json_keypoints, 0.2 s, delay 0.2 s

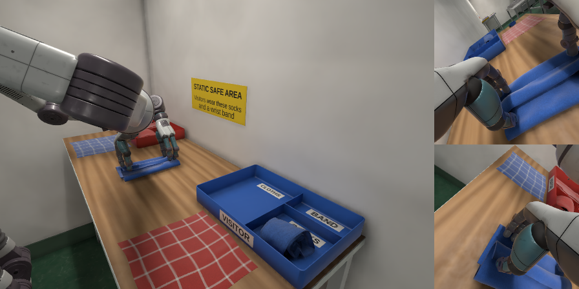R 502 11 37, -1 -15 -99, 0 99 -15, 51, tips 21 22 153, 30 93 154, 6 93 155. L 686 5 38, 0 -15 -99, 0 99 -15, 50, tips 21 -23 153, 30 -93 154, 6 -94 155. Base. Camera 282 -935 477, 55 75 -36, 81 -59 1
{"right": {"points": [502.8, 29.1, 155.9, 502.2, -24.1, 42.7, 502.0, 45.6, 31.9], "thumb": [21.4, 22.3, 153.2], "index": [29.9, 93.2, 154.1], "middle": [5.8, 93.4, 154.7]}, "left": {"points": [687.0, 22.9, 156.5, 686.5, 39.7, 32.5, 686.5, -29.9, 43.1], "thumb": [21.3, -22.7, 153.2], "index": [29.7, -93.3, 154.4], "middle": [5.6, -93.6, 154.7]}, "base": [0.0, 0.0, 0.000]}

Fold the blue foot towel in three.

{"right": {"points": [503.4, 28.7, 156.0, 502.6, -13.8, 38.4, 502.6, 56.2, 34.1], "thumb": [21.5, 22.5, 153.2], "index": [30.0, 93.0, 154.0], "middle": [5.9, 93.9, 154.2]}, "left": {"points": [687.1, 22.7, 156.8, 686.3, 50.5, 35.0, 686.3, -19.1, 39.0], "thumb": [21.2, -22.8, 153.2], "index": [29.8, -93.6, 154.3], "middle": [5.8, -93.9, 154.3]}, "base": [0.0, 0.1, 0.000]}
